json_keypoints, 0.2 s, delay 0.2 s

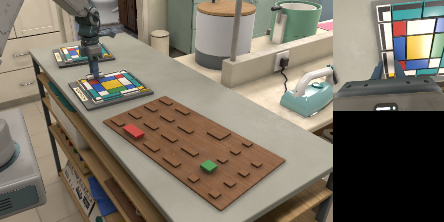R 467 446 46, 0 0 -100, 4 -100 0, 31. Base. Camera 158 -732 561, 41 76 -51, 88 -48 0
{"arm": {"points": [467.1, 446.1, 165.7, 466.5, 471.8, 45.7, 468.3, 420.4, 45.7]}, "base": [0.0, 0.0, 0.000]}

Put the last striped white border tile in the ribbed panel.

{"arm": {"points": [466.2, 446.3, 159.6, 466.2, 456.3, 39.6, 466.9, 436.3, 39.6]}, "base": [-0.2, 0.0, 0.000]}
